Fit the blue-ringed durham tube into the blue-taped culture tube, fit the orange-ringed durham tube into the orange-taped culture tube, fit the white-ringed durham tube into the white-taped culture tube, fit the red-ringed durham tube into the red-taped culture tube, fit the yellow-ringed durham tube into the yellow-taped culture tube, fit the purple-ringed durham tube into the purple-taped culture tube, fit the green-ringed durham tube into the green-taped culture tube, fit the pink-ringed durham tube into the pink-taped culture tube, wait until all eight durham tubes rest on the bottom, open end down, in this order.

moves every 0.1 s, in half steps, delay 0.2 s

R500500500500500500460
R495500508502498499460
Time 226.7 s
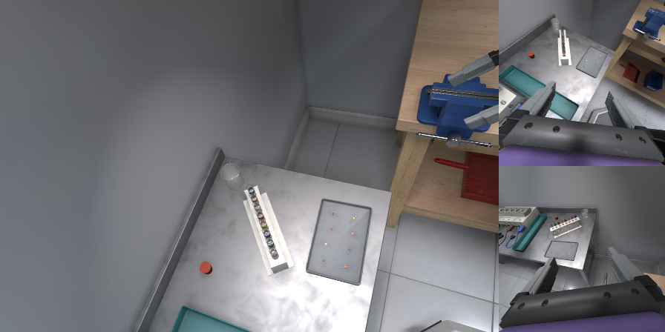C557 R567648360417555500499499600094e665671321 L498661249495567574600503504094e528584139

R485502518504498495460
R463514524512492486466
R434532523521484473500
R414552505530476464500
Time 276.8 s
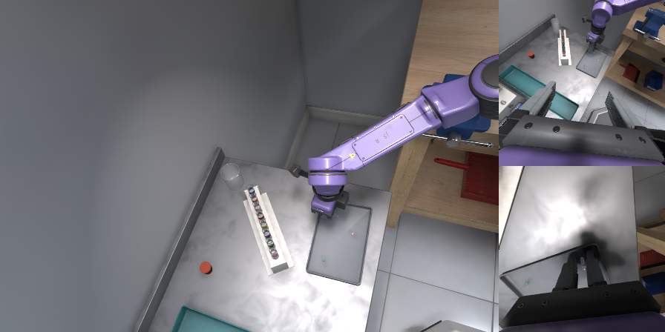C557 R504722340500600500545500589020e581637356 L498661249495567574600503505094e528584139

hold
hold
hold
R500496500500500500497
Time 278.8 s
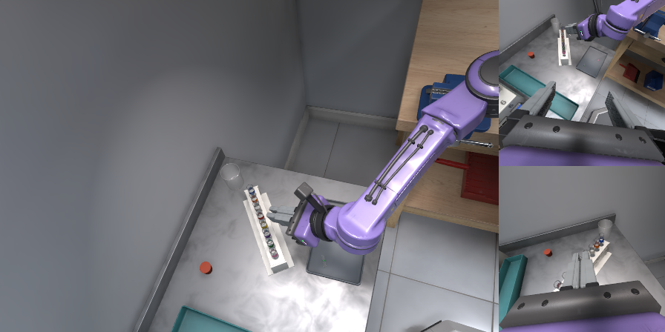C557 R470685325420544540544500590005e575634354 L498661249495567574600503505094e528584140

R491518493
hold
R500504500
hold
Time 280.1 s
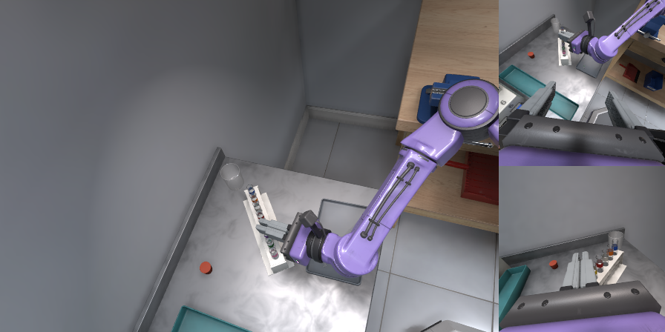C557 R464691322413522543544500590005e567641348 L498661249495567574600503505094e528584139

hold
hold
hold
R500500500500500500515
hold
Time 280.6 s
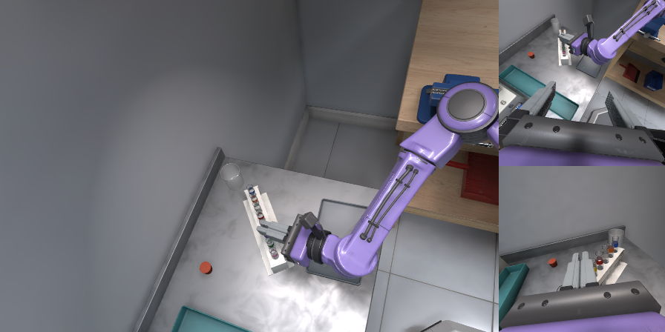C557 R464694322412522543544500590005e567642348 L498661249495567574600503505094e528584139

hold
hold
hold
hold
hold
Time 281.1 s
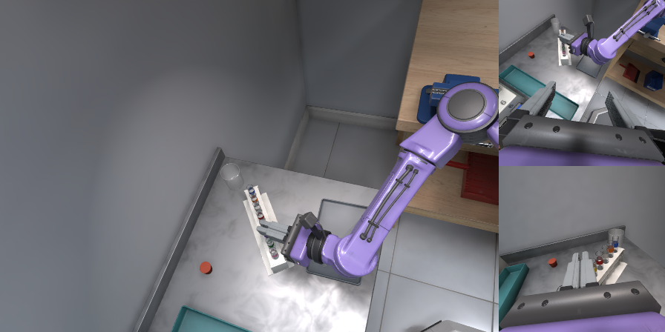C557 R464694322412522543544500590005e567642348 L498661249495567574600503505094e528584139

hold
hold
hold
hold
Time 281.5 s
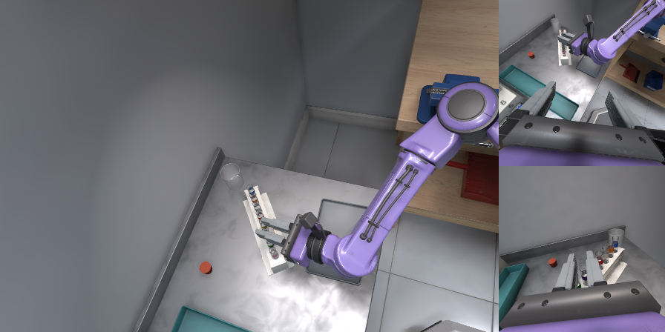C557 R464694322412522543544500590020e567642348 L498661249495567574600503505094e528584139

R506490499493500497500
R512480497486502492500
R529478494465508481500
R547484488447514469500
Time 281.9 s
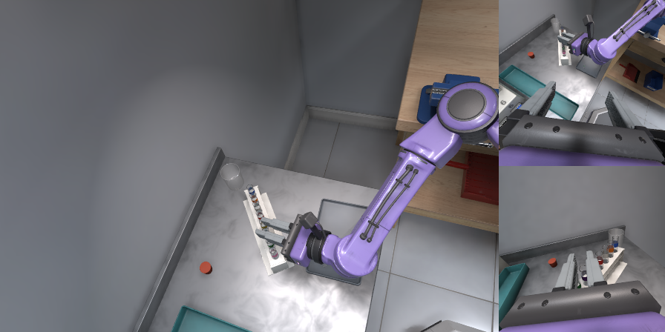C557 R464693322413523543544500590020e567642348 L498661249495567574600503505094e528584139

R560496483430522458500e536478525
R568508478425530452500e531484521
R572522476424536447500
R574532477427542444500
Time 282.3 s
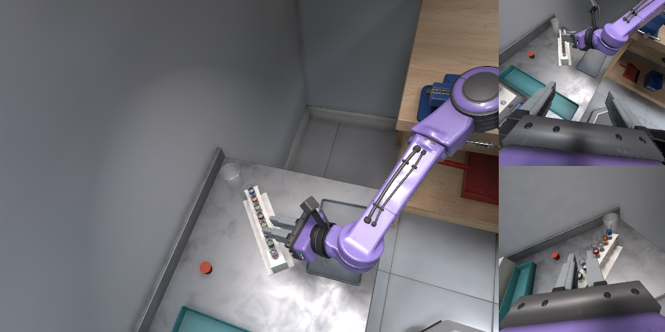C557 R470691321421547539552517584020e573638352 L498661249495567574600503504094e528584139

R574540477430546442500
R573548478436550440500
R573560478444554438500
R569570480450554436500
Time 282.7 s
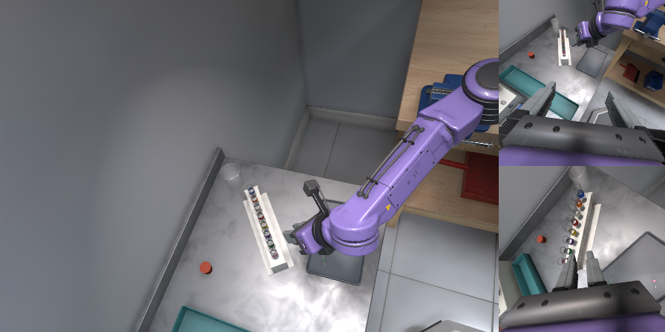C557 R483695317449582526576529558020e576637354 L498661249495567574600503505094e529584139

R559578481459548443500
R546578487470538453500
R530566491483524471500
R516550495
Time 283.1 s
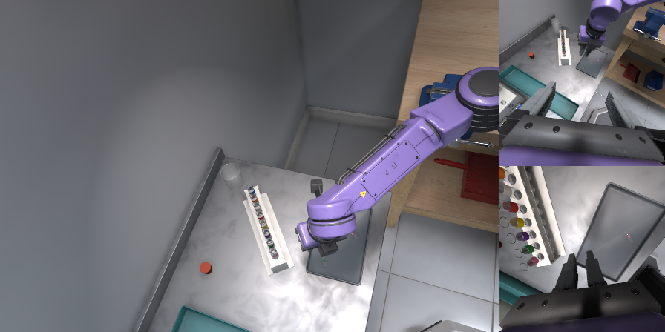C557 R494707313487599507596511524020e573640352 L498661249495567574600503505094e529584139

R508528498
hold
hold
hold
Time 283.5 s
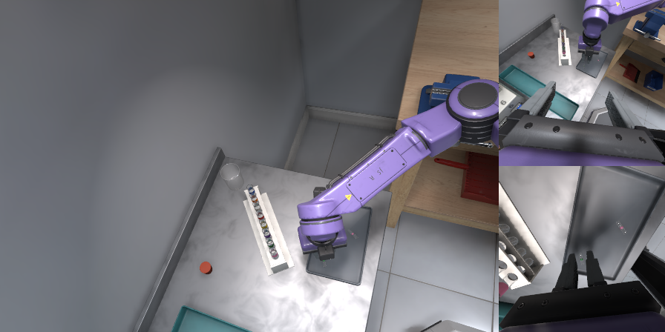C557 R498716312500600500599500514020e571644350 L498661249495567574600503505094e529584139

R497508499
R496516500
R495522499
R495524499
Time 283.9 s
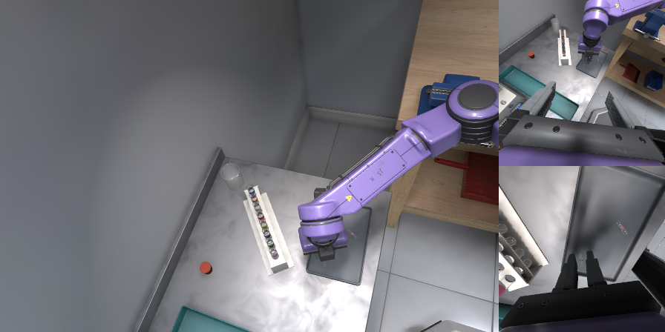C557 R498717312500600500599500514020e571645350 L498661249495567574600503505094e529584139

R497522499
R498518501
R498512501
R500506500
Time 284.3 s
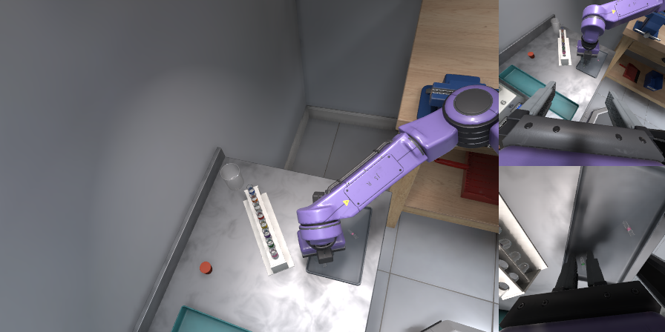C557 R497721312500600500599500514020e570646349 L498661249495567574600503505094e529584139

hold
hold
hold
R500500500500500500486
hold
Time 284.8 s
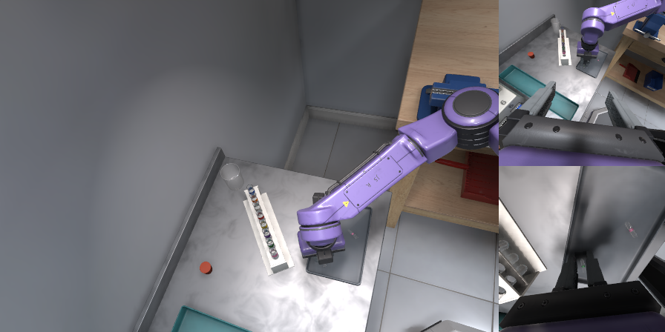C557 R497722312500600500599500514020e570647349 L498661249495567574600503505094e529584139

hold
hold
R500490500
R498476501500498500497
R491448501505492509500
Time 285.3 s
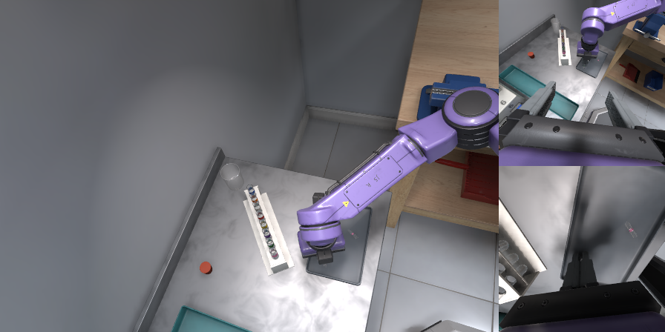C557 R497722312500600500599500514005e570647349 L498661249495567574600503505094e529584139

R479416503512480523500e517468518
R464394505521466539506
R450388506532456550500
R441396507542448559500
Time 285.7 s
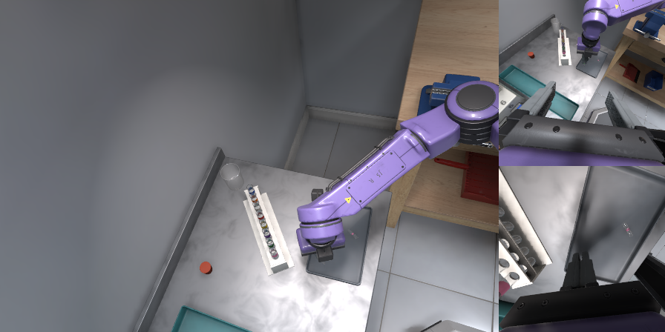C557 R496715312495600502598505518004e571644350 L498661249495567574600502505094e528584139

R434408507552444564500
R430420507560446565500
R430432507567448562500
R430444507573454559500
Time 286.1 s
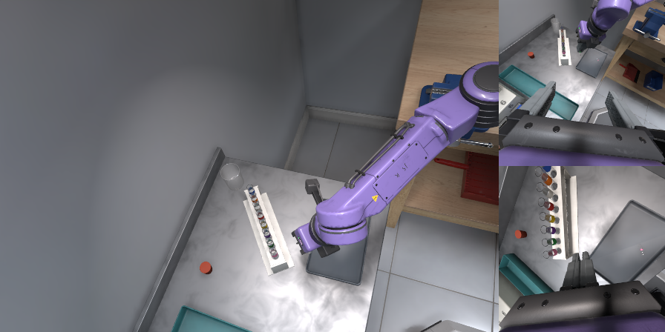C557 R486697314460590518583527549005e575637353 L498661249495567574600503504094e528584139

R430456507579458558500e481504488 Le500500500
R436472506577466554500e473518481
R445490505573474548500
R460508503557482536500
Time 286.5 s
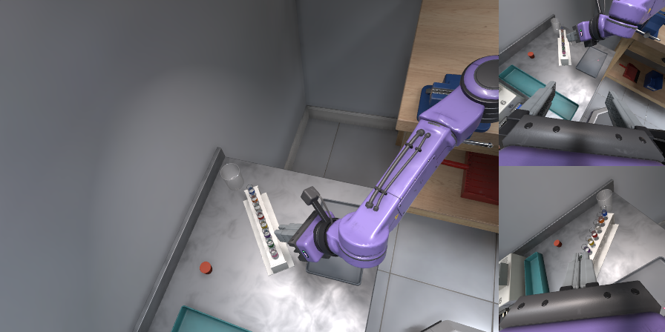C557 R474686315426558534555523580005e574634353 L498661249495567574600503505094e528584139

R475520501538490524500
R488522500519496512500
R496514500
hold
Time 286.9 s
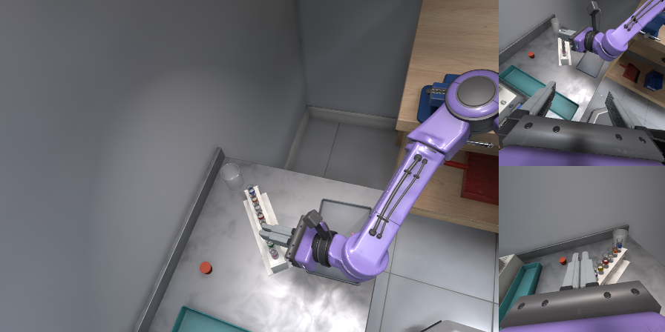C557 R466686316412526539541502591005e569638350 L498661249495567574600503505094e528584139

hold
R500502500500500500500
hold
hold
R500506500
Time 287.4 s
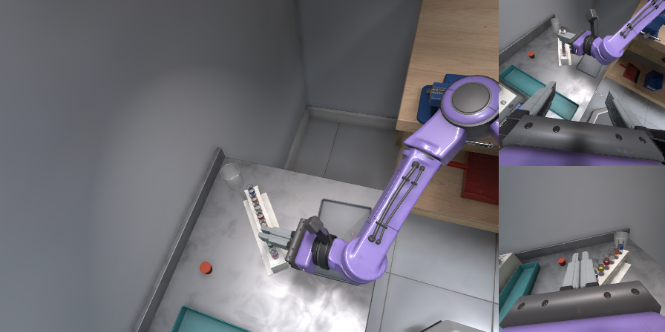C557 R466687316411523539540500592005e568639349 L498661249495567574600503505094e528584139

R501514502
R501522502
R500526500
R500526500
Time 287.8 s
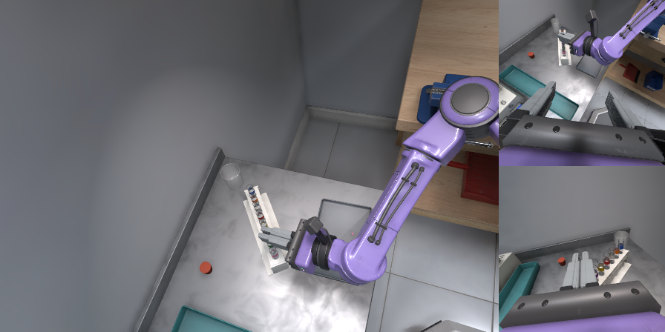C557 R465688316411523539540500592005e567640348 L498661249495567574600503505094e528584139

R500520500
R500514500
hold
hold
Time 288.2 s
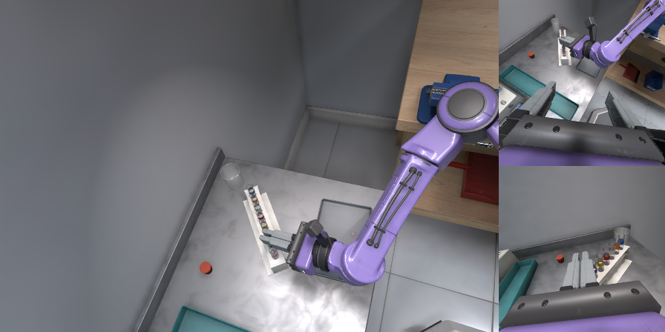C557 R465693316411523539540500592005e567642348 L498661249495567574600503505094e528584139

hold
R500500500500500500515
hold
hold
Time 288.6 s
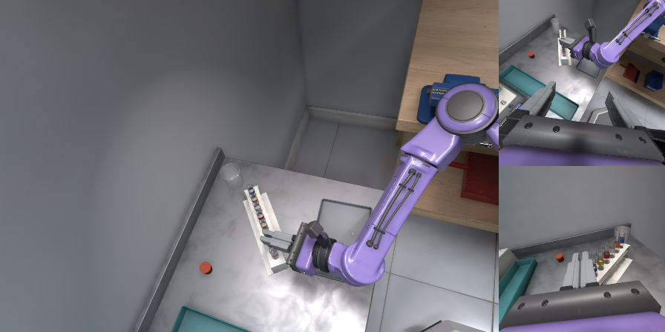C557 R465694316411523539540500592005e567642347 L498661249495567574600503505094e528584139

hold
hold
hold
hold
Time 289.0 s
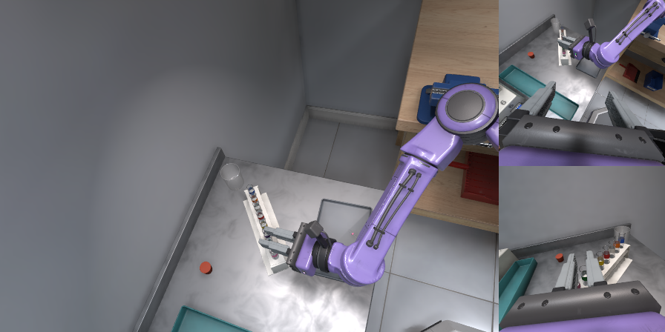C557 R465694316411523539540500592020e567642347 L498661249495567574600503505094e528584139

hold
hold
R507488500498500497500
R516476504493502492500
R539470511478504476500
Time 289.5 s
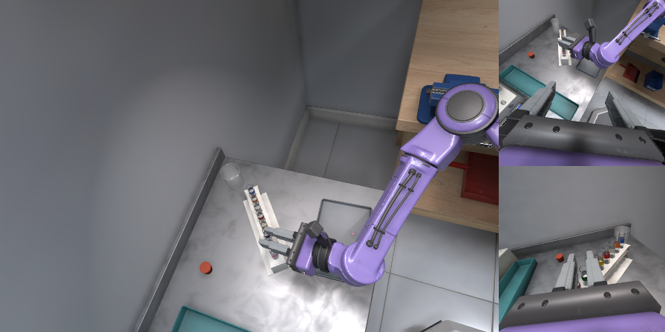C557 R465694316411523539540500592020e566642347 L498661249495567574600503505094e528584139

R565476519462508460500
R589488521451512445500
R605504524446516437500
R611518522443520432500
